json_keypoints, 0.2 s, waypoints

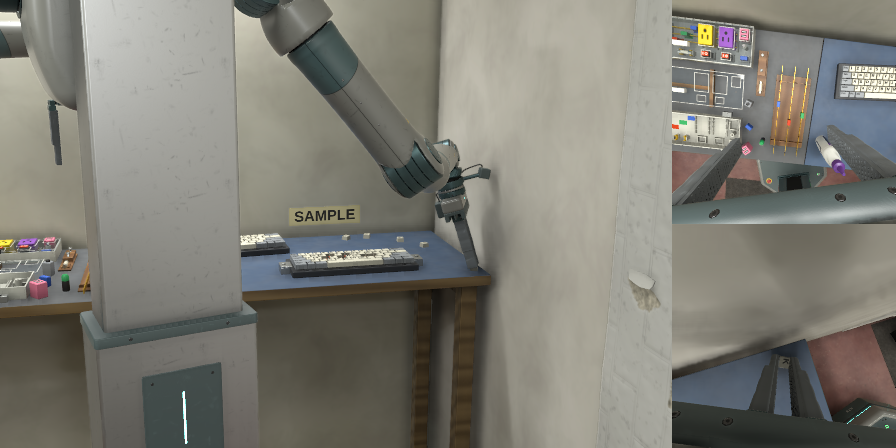R 205 -808 821, -20 -24 -95, -76 65 0, 16. L 568 -18 1073, 0 0 -100, 0 -100 0, 128. Base. Camera -1197 267 1334, 87 -44 -24, -45 -89 0
{"right": {"points": [229.3, -779.5, 935.0, 219.0, -819.9, 821.1, 191.7, -796.8, 821.0]}, "left": {"points": [568.7, -18.2, 1193.1, 568.5, -92.0, 1073.0, 568.3, 56.0, 1073.2]}, "base": [0.0, 0.0, 0.000]}

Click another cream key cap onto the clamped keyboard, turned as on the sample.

{"right": {"points": [229.1, -780.0, 934.6, 216.6, -818.4, 820.6, 193.9, -799.2, 820.5]}, "left": {"points": [568.7, -18.2, 1193.1, 568.5, -92.1, 1073.0, 568.3, 55.9, 1073.1]}, "base": [0.0, -0.1, 0.000]}
